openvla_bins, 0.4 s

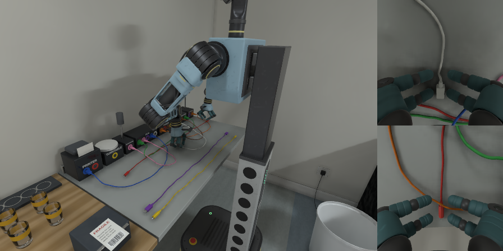R 131 -39 1469, -6 94 34, -82 -24 52, 24, tips 19 -20 110, 19 20 109, -19 20 109, -19 -20 109. L -53 127 1129, 11 93 35, -28 37 -89, 20, tips 19 19 109, 19 -18 109, -19 -19 109, -19 19 109. Base. Camera 566, 2 -92 -40

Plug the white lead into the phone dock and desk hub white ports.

128 128 128 128 128 128 54 128 128 128 128 128 128 128 128 128 128 128 128 131 129 126 122 138 105 46 128 128 128 128 128 128 128 128 128 128 128 128 128 128 128
